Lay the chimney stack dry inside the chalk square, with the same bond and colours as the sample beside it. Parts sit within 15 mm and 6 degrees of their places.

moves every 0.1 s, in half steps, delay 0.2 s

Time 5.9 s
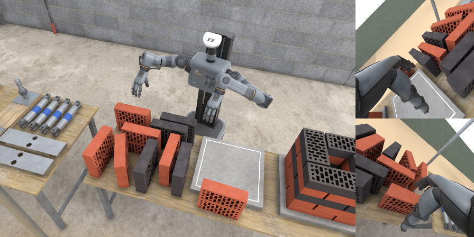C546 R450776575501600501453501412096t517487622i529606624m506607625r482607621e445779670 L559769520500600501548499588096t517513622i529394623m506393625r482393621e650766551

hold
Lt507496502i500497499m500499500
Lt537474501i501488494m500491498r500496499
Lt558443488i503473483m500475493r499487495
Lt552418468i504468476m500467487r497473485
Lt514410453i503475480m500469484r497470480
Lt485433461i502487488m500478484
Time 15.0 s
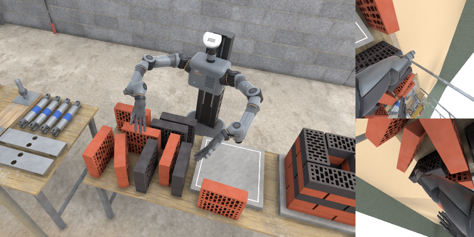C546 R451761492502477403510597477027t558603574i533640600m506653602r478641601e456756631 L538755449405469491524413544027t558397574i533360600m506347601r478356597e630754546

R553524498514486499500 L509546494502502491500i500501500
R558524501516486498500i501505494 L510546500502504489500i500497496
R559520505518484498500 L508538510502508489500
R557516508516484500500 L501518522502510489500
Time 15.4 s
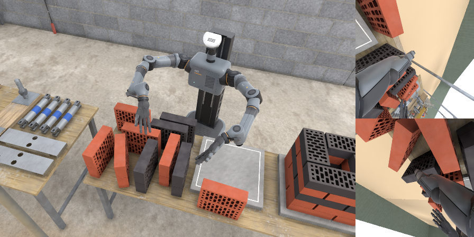C546 R461766492510485402513598486025t558603574i533637604m506653602r478641601e457756629 L539764448404475493520412542026t558397574i533362602m506347601r478356597e630756545

R551512509515486501500 L494502530502510489500
R539508510512490499500i500499500 L494490526500508490500
R525504509508492500500i500503496r500499500 L498488519498506492500i500501500
R511502504i500499500r500503496 L500494508i500497496
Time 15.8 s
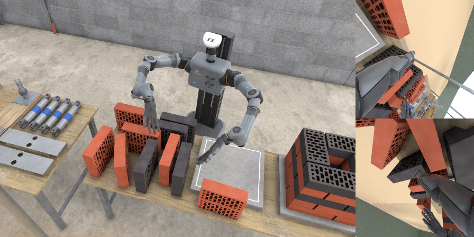C546 R473769494521497402514599499027t558603574i533640600m506653602r478641601e458754627 L539768453402483499516410540027t558397574i533360600m506347601r478356597e631754546

Ri501505494
hold
hold
Ri500503496 L500498502i500501500
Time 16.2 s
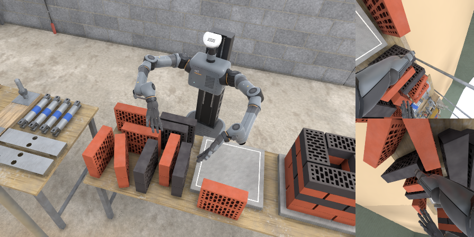C546 R475770494523499403514599502027t558603574i533640600m506653602r479641601e459754627 L539767455401485501514410540027t558397574i533360600m506347601r478356597e631753546

Ri500499500 Li500497496
Li500501500 B505500505
Ri500499500 Li501496494 B515500515
Ri501504494 B528501529
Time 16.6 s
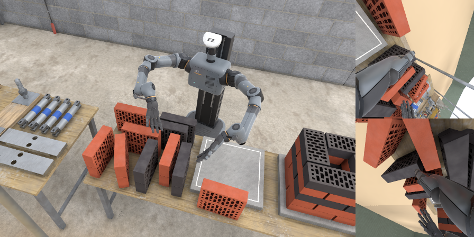C546 R475770494524499403514599502026t558603574i533639601m506653602r478641601e458754626 L539767455401485501514410540026t558397574i533361602m506347601r478356597e631753546

R502506491 L502508491 B539502542
B549502550
R505502495 L505504495 B555503554
Li500501500 B559503558
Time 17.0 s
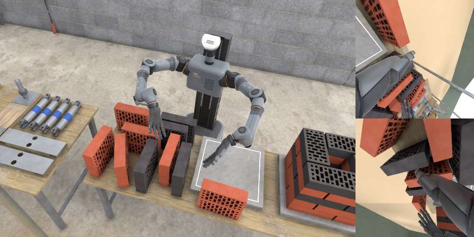C546 R489770468535499406513599504027t558603574i533640601m506653602r478641601e456754598 L557767437402485489509410542027t558397574i533360600m506347601r478356597e638753538

Ri500499500 Li500497496 B560503560
Ri500503496 B558503557
L502500502 B553503553
Rr500499500 B547502546
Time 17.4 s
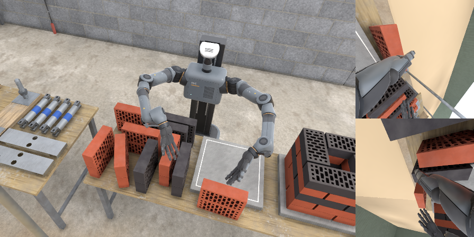C546 R514770432551499414512599506026t558603574i533638602m506653602r478641601e459754554 L587767413405485472502409542027t558397574i533361601m506347601r478356597e648753527

Rr500503496 Li500501500 B537502535
Ri500499500 L497494503i500497496 B525501524
R497496505i500503496 L495494503 B512501512
R494494508
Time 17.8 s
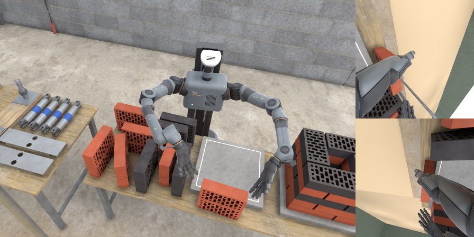C546 R535771410561499421511599508027t558603574i533639601m506653602r479640602e465754525 L609767400409485461497409542026t558397574i533362602m506347601r478356597e656753522

L495494507
hold
Li500501500
Ri500499500 Li500497496
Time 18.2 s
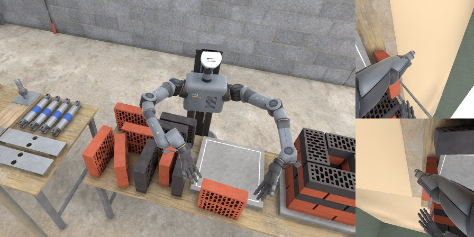C546 R534770411561499421512599508027t558603574i533640600m506653602r478641601e465754525 L608766401409485461496410543027t558397574i533360600m506347601r478356597e656753521

Ri500503496
Ri500499500
Ri501504494
Li500501500
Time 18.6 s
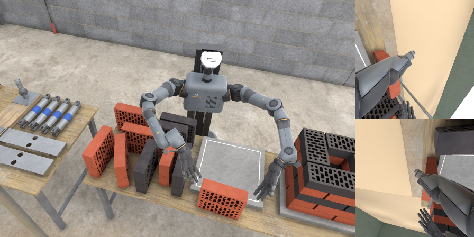C546 R534770410561499421512599508026t558603574i533639602m506653602r478641601e465754525 L609767400409485460496410543027t558397574i533360600m506347601r478356597e656753521

Li500497496 B500500500
R500506500 L500506500i500501500
R498516502 L498514502i501496494
R498526502r500499500 L496524501
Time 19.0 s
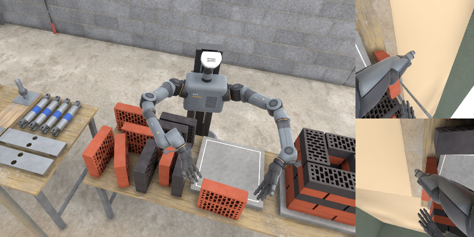C546 R534770410561499421512599508027t558603574i533640600m506653602r478641601e465754524 L609767400409485460496410543026t558397574i533361602m506347601r478356597e656753521

R496530501i500499500r500503496 L498532500
R498530500i500503496 L498534500
R500526502 L500526500
R500518502 L500518502
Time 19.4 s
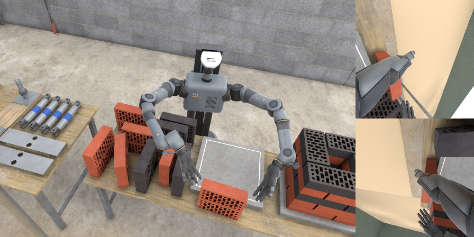C546 R534777410561499421511599508026t558603574i533638602m506653602r479640602e464757525 L608773401409485460496410543027t558397574i533360600m506347601r478356597e657756521

Li500501500
Li500497496
Ri500499500
Ri500503496
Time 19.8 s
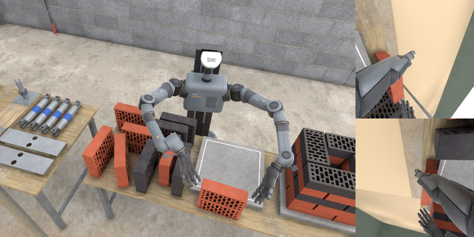C546 R534779411561499421511599508027t558603574i533640600m506653602r478641601e463758525 L608776401409485460497410543026t558397574i533362602m506347601r478356597e658757521

R498502502 L500504502
R497508507 L502508508i500501500
R496518509 L505518511i500497496
R498528511i500499500 L505528513
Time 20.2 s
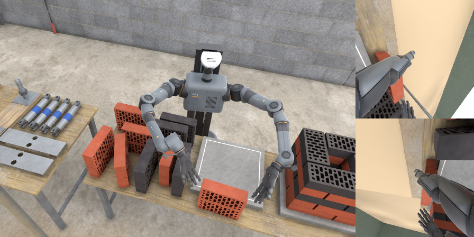C546 R534779411561499421511599508027t558603574i533640600m506653602r478641601e463758525 L608776401409485460496410542027t558397574i533360600m506347601r478356597e658757522

R498538509 L504538509
R499544504 L501546506
R500542500i501505494 L498542502
R506532499500500498500r500499500 L494534501500500502500i500501500
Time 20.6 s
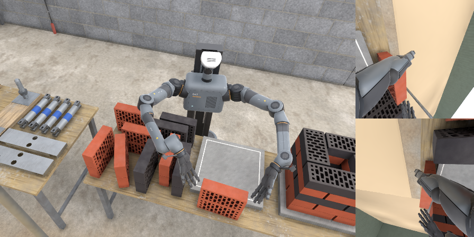C546 R533786413561499421511599508025t558603574i533637603m506653602r478641601e460761526 L609783404409485460496410543027t558397574i533360600m506347601r478356597e661760523

R513516495499502496500r500503496 L482520504503502503500i500497496
R524500488499502494500 L469504507504502507500i500501500e495494497
R531490485500502490500 L459494509505502511500i501496494e495492495
R533484484499504488500 L449492511507504513500
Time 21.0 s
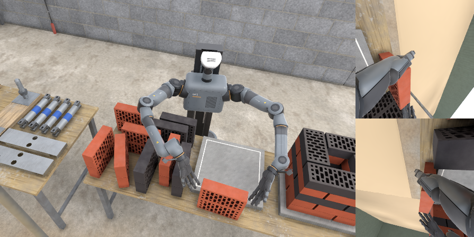C546 R535792412560497420514599507027t558603574i533640600m506653602r479640603e462764524 L607789404409483461499409541026t558397574i533361602m506347601r478356597e661762523

R542484486497504488500i500499500r500497503 L441492513509508514500r500503504
R547486490497504486500i500503496r500496504 L439496514510508516500r501505508
R544488494498506484500r501496505 L443496513511506520500r501509514
R540486497r501494506 L449494511i500501500r502512519
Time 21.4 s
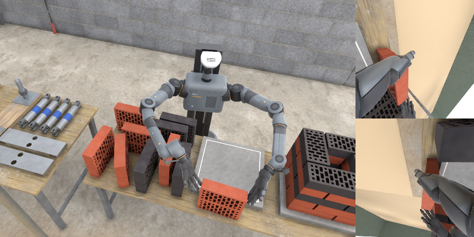C546 R537789409560497420514599507026t558603574i533638602m506653602r478649590e465764522 L602786405409483461499409542027t558397574i533360600m506346600r477344579e660760523

R540480495497508478500r501492509 L455488508i500497496r502514522
R537474492498510474500m500501499 L456478506512504526500r502517524
R535468490i500499500m500499501r501489514 L456472504r502519526
R533464493i500503496r502486519 L458470505m500503503r503521529
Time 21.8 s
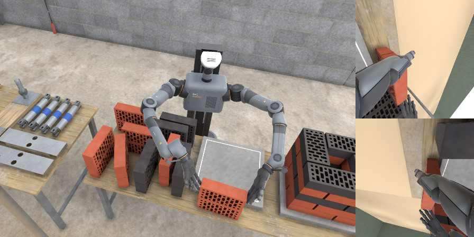C546 R539788408561498421513599508028t558603574i533640600m506656598r477655581e467763522 L601785404409485461498409541027t558397574i533361602m506345599r477343577e659759522

R530464497i500499500m500495506r502483523 L461470511r503523532
R529468500496512474500i501504494m500494507r502481527 Li500501500m500505506r503527535
Rm500491511r503479529 L462474513506504525500i500497496r503529537
Rm500489513r503477530 Lm500505506r504532538
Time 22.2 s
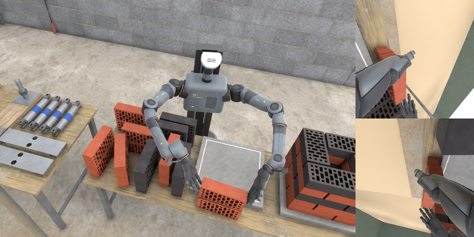C546 R540786407561499421513599509029t558603574i533638602m506660592r477657576e468762521 L600784403409484461499408540028t558397574i533360600m506344597r476342574e659758522

Rm500488514r503475532 L459476511m500506507r504533539
Rm500488514r503474532 Lm500506507r504536540
Ri500499500m500488513r503472532 Li500501500m500506507
Ri500503496m500489513r503471532 Lr504536539
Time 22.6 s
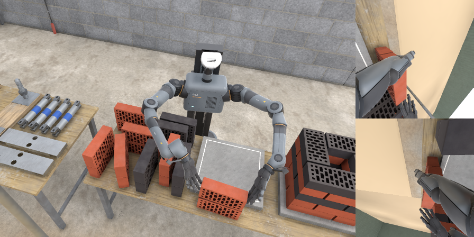C546 R539786407561499421513599509029t558603574i533640600m506656596r477655579e467762521 L601784403409484461498409540028t558397574i533360600m506346600r477343577e659759522

Rm500491510r503470532 Li500497496r504535538
Rm500491510r503469532
Rr503469531 Lr504536538
Lm500506506
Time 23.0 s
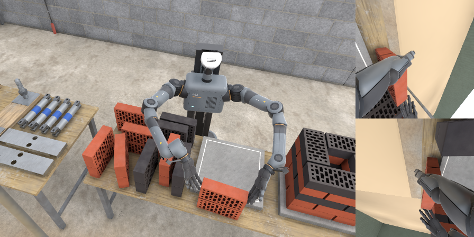C546 R539787407561500421512599510026t558603574i533640600m506652603r477652586e467762521 L601784403409485460497409541027t558397574i533361601m506347601r477344578e659758522

Ri500499500m500495505 Lr504535537
Ri500503496 Lr504536538
R534462498i500499500m500496504 L450464515i500501500
R534444498i501504494m500497503r503470528 L450446515i500497496
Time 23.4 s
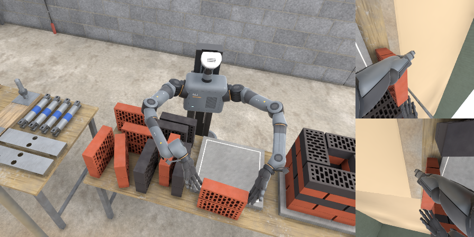C546 R539787407561500421512599510025t558603574i533639602m506650605r477651588e467762521 L601784403409485460497409541027t558397574i533360600m506347601r477344579e659758522

R534422498m500498502 L450420515r504535537
R537400500 L450398515r504536537
R537384502m500499501 L451384517r504535537
R538374504m500499501 L453374519r504536537e484466502
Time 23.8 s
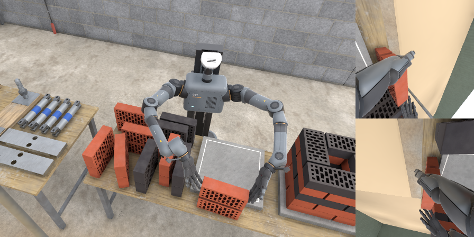C546 R539779407561500421512599510025t558603574i533639601m506650604r477651588e468757522 L601777403409485460497409541027t558397574i533360601m506347601r477344579e658754523

R543380511496514474500i500499500m500500501 L457378528509504529500i500501500m500506506r504535537
R549394526499516476500i500503496m500500501 L462390541510504528500i500497496r504536537
R558418547501520479500e506444519 L473412561512504528500r504535537
R566438567502524483500e501434531 L485432579515504529500m500506506r504536537
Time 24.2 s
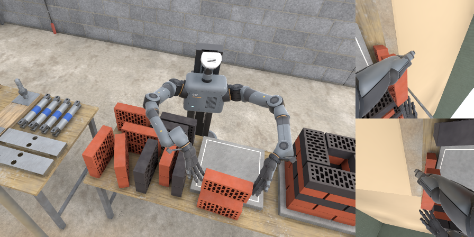C546 R540757410560502420511599511025t558603574i533638602m506651604r477651587e472748523 L602755405410486460496408539026t558397574i533362602m506347601r477344579e657745525

R572458582505526485500m500500499e500434535 L494452592517504529500m500506506r504535537
R572474591507528486500i500499500m500502497 L498466599517504529500m500506507r504536537
R567494588505530487500i500503496m500503496 L497486595517502529500i500501500m500504505r504535537
R561512579503528485500m500503496 L495506585516502527500i500497496m500504505
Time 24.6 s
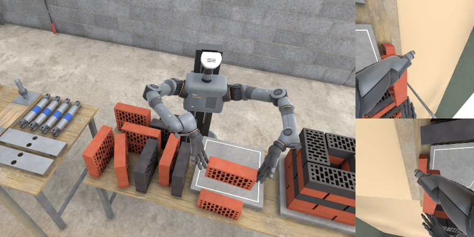C546 R548753426552513416503598517025t558603574i533640601m506649606r477651588e471734530 L610750421410489458496406534026t558397574i533360600m506349603r477345580e667742539

R553534564502526483500 L489528572514502528500i500501500r504535536
R546552549502524483500m500503496 L484550559514502528500i501496494m500503503
R542566542502522481500 L481566551514502528500m500503503
R539574538500520480500i500499500m500503496 L478574548
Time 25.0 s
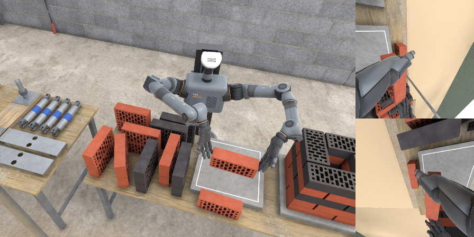C546 R555764441543521412497598522025t558603574i533640600m506650606r477651588e472727535 L617760434410490457497404529024t558397574i533362603m506350605r477345581e675746551

R539576536500520480500r503470528e528484498 L478578546512500526500m500502502
R539576536500520480500r503469528 L479578546514500526500m500501501
R538572532500520480500i501505494 L479574544514500528500
R537564529500520480500r503469527 L476568540514500528500i500501500
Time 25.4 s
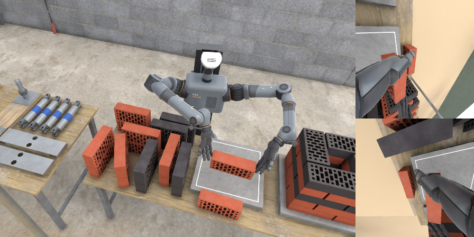C546 R557783448538524411494597524024t558603574i533637603m506650606r477650590e476725534 L620778441410491457497404526025t558397574i533360600m506351605r477346582e679751558

R534550523498520480500r503469527 L473554535i500497496m500500499
R533532517497518478500r503469526 L470536531512500526500m500499499
R529512510i500499500r503469526 L466516524m500498498
Ri500503496r503469525 L463496517m500497497
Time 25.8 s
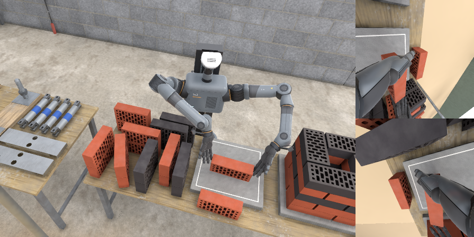C546 R560801455533527410491596526025t558603574i533640600m506650606r478647593e483725532 L623795447410491457498403524025t558397574i533361602m506350605r477346582e680753561

R523480495497514476500
Li500501500
L461480511i500497496
Ri500499500r503470523
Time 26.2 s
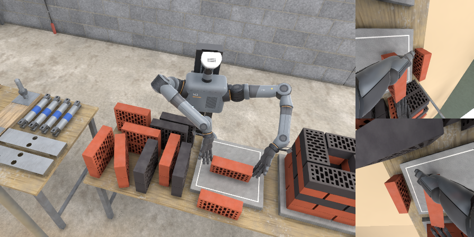C546 R560804456532528410491596527025t558603574i533640600m506650606r478646595e484725531 L623798448410492457498403523027t558397574i533360600m506347602r477346582e680754561

Ri500503496
Ri500499500
R522476489i501504494 L459480509i500501500
R520478481r503470522 L457484510i500497496
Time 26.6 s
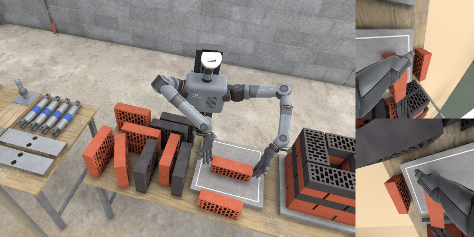C546 R560804457532528410491596527025t558603574i533639601m506650606r478645596e484725531 L623799448410492457498403523027t558397574i533360600m506347602r477346582e680754561

R521482477 L455490510i500501500
R521488475 L455496510i501496494
R524492480 L457498510510500526500
R526492486 L458498512
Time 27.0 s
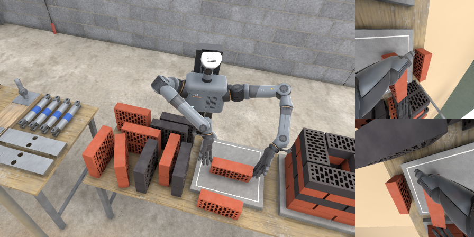C546 R560805453532528410490596527025t558603574i533640600m506650606r478643598e484727529 L623801448410492457497403523026t558397574i533362602m506347601r477345581e680754561

R525490494i500499500r503472520 L462496513
R526488496i500503496r503473520 L464494512506500527500
R524488499496512474500 L466492512
R524488497 L466492512i500501500
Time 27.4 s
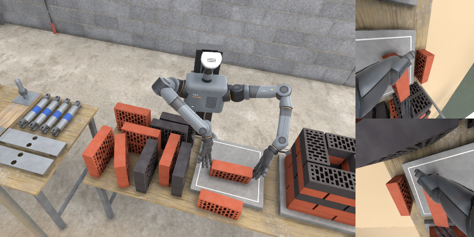C546 R560808452532528409491596526024t558603574i533638602m506650606r478643598e485728528 L624805449410493457497403523027t558397574i533360600m506346601r477346582e680754560

R523488495495512477500 L467496509i500497496m500501501
R525486492r503475519 L469498507
R524486488i500499500r503476518 L469496501506500525500
R522486481i500503496r502477518 L466492493505502523500r504532528
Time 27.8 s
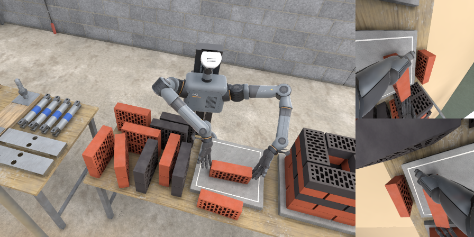C546 R559810453532527409490596525025t558603574i533640600m506650606r478642600e486728528 L624806449410493457497403522026t558397574i533361602m506347602r477349587e680755560

R520486469 L459490482i500501500
R518486459r502478517 L455488471504500526500i500497496r503530526
R516488451 L449486464
R517492447i500499500 L444486459
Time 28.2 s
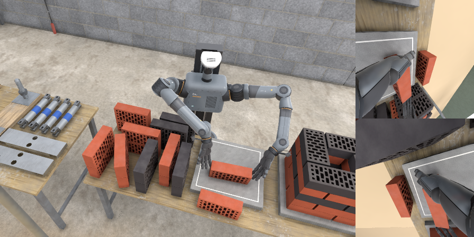C546 R558810449532529410491596527025t558603574i533640600m506650606r478641600e484730527 L624807446410494457497402521026t558397574i533362602m506348602r478352592e679755556

R516496445 L440488454
R516498443i500503496 L436492453r503528525
R516502443492510475500r502482514 L434496453505500530500i500501500e477514444
R516506445492512475500r502483513 L433498456i500497496
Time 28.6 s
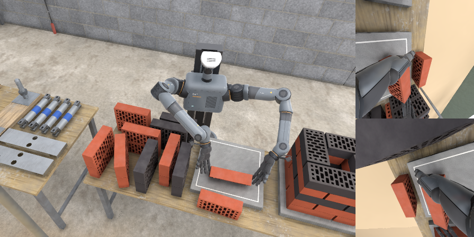C546 R556811440532529410491596527024t558603574i533637603m506650606r479640602e484736523 L622807436410495457495403522027t558397574i533360600m506348602r478351591e676756546

R518508451 L434504460i500501500
R521512456r502484512 L436510463505500532500i501496494
R523512466i500499500r502482514 L441510472r504532530
R525506476i500503496r502483513 L443506482
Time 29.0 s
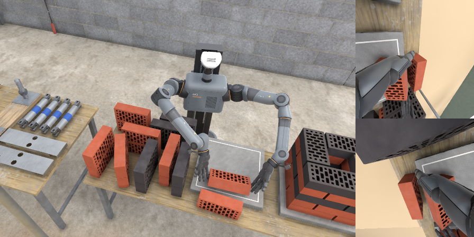C546 R553817429532528409491596526025t558603574i533640600m506650606r478642600e485743519 L618811424409494458496403523026t558397574i533362603m506348602r477348587e671758536

R528498486r502484513 L445498494507498531500
Rr502485512 L448490504
Li500501500
Rr502485513 Li500497496
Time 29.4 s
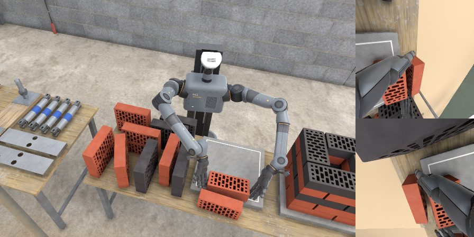C546 R552821425532527409491596526025t558603574i533639601m506650606r478642599e486746518 L617814420410494457496403523027t558397574i533360600m506348602r477348586e669761532

Ri500499500
Ri500503496
R532486505r502486513 L453488517
R532488515 L456490524i500501500
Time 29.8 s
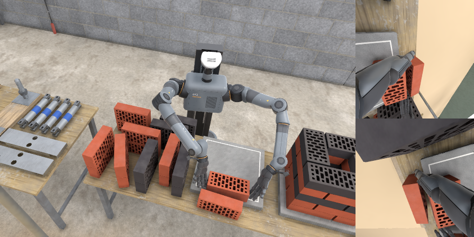C546 R552820425532527409491596526024t558603574i533638602m506650606r478643598e486746518 L617814420410494457496403524026t558397574i533360601m506348602r477348586e669761532

R535492527 L461494535509502531500i500497496
R536492533i500499500r502484514e516474507 L467494544509502529500
R535494535497512476500i500503496 L472498547
R533494529 L475502543508500525500
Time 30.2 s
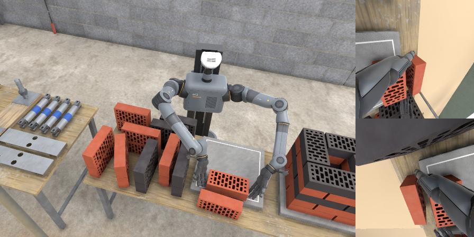C546 R553822431532527409491596526025t558603574i533640601m506650606r478645596e486743519 L617816425409493458497403523026t558397574i533361601m506348602r477348587e671761536

R528494516497512478500r502483516 L474504530r504533529
R524496505498510480500r502483516 L473506516507500523500i500501500r504533528
R516498500498510482500 L476506510505500521500i500497496e499512494
R509502502498508484500i500499500r502483516 L481508506504500518500i500501500r503531525e496508491
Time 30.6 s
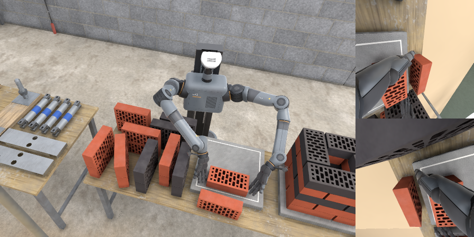C546 R554824435531527409491596526025t558603574i533640600m506650606r478645596e488741520 L619819431409493458497403523027t558397574i533360600m506348602r478352592e674762539

R497510505498506490500 L493512504503500514500i501496494r503530523
R483516508497504495500 L508516500500500508500r503527519
R477512507498504498500i501505494r501491507 L515514501497502505500r503525516
R477500505r500496502 L508506506494508499500r502517509
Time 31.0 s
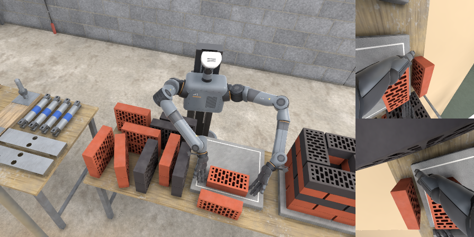C546 R553826437532528410489596526024t558603574i533637603m506650606r479635606e487741520 L622822431409494458495403525026t558397574i533362602m506348602r479366607e674762539

R484488503500502498500r499510491 L497500515488514494500r501506503
R493476504r499513488 L491498525483520489500i500501500r500501500
R500470502i500499500 L491498533481526488500i500497496r500496498
R502468500i500503496r499507493 L491500535482526485500r499493497
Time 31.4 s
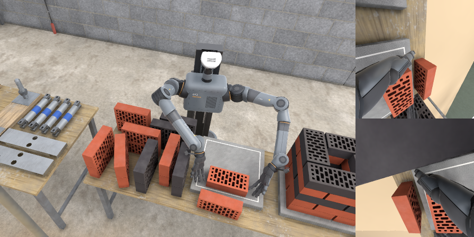C546 R549826438531528409490596526025t558603574i533640600m506650606r479634607e484739521 L624824433406496466492406533027t558397574i533360600m506348602r481383618e674763540

R500468500 L491502531482526485500r499492495
R498470500 L492502530480526484500r499491494
R500472500r500501499 L495504532480526484500r499490493
R500470500 L497504531480526484500i500501500r499490492
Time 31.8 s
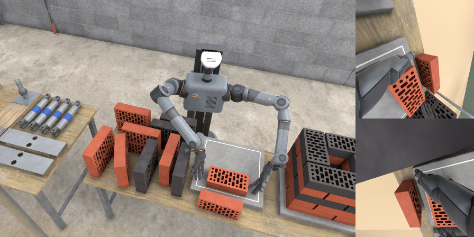C546 R549819438531528409490596526025t558603574i533640600m506650606r478643598e482737523 L621825441401504486489413548027t558397574i533360600m506348602r480375614e676763542

R500470500i500499500 L496506530482526484500i500497496r499491492
R500474500 L498506527484522485500i500501500r499491491
R500480500i500503496 L491506525488518490500i501496494r499492492
R500488500 L482504518493512495500
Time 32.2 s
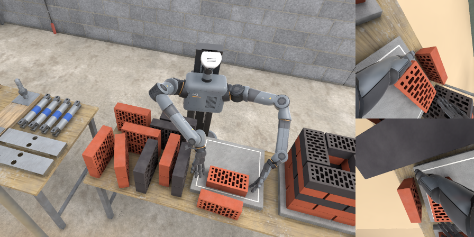C546 R549813438531528409490596526025t558603574i533639602m506650605r478644597e480735525 L621826448401516503490422562026t558397574i533361602m506348602r479363604e677763544

R500494500 L467502516498508500500r500497497
L452500515501506504500e497496495
R500496500 L444500517501504506500e497496495
R500494500 L431498522i500503503m500501502e496498493
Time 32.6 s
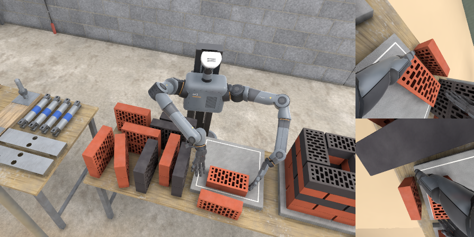C546 R549811438531528409490596526025t558603574i533640600m506650605r478644597e480735525 L616827452402518510493425566027t558397574i533359599m506347601r478357597e677762545

R496494499i500499500 L419500522503508505500i500503504m500503503r500501502e493500485
R490494500500502500500i500503496 L411500524i499504504m500504505r501504506
R488494501 L421500522i499504505r501506508
R492494502 L454500514506510509500i499505505m500506508
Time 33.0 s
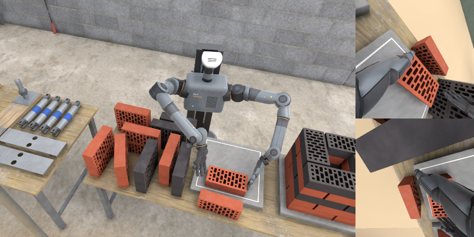C546 R550810438531528409490596526025t558603574i533638602m506650605r478644597e480734525 L608827454402521507489427567033t558397574i534353592m506341594r478351590e677761545

R498496500 L485500505503508505500i499505505m500506508r501508509
R502498500 L506500501503506503500i499506505m500507508r501508509
Ri500499500 L512498499503504503500i499506505m500508509
R502498502500498500500i500503496 L509498502m500507508r501505506
